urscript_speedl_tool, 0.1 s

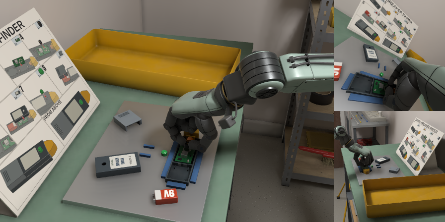R 43 566 692, -7 100 5, -82 -9 56, 1, tips 22 41 128, 25 67 131, 8 54 76, -14 51 67. Camera 600, 0 56 83, 100 0 0

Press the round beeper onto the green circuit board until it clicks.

speedl(in_tool([0.000, 0.000, 0.000, 0.00, 0.00, 0.00]), a=5)
rq_move(255)
set_thumb([0.000, 0.000, 0.000])
set_index([0.000, 0.000, 0.000])
set_middle([0.000, 0.000, 0.000])
set_ring([0.000, 0.000, 0.000])
